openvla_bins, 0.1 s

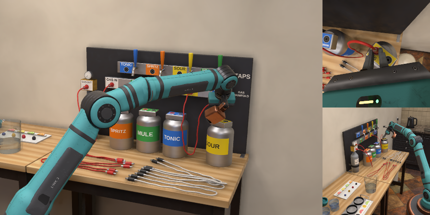R 259 30 1910, -2 68 73, 100 1 2, 15. Camera 1493, 3 -97 -24

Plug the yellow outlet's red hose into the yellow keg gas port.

128 128 128 131 128 128 1
